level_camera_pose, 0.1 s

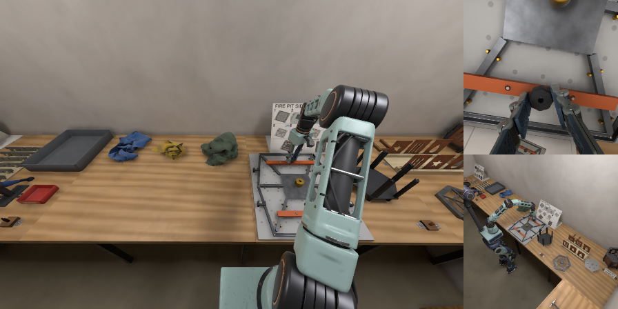R 331 595 604, 0 100 1, -91 0 -42, 34. Base. Camera 1512, 0 68 73, 100 0 0
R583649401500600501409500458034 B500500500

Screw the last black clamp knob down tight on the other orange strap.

R582649401500600500400500509000
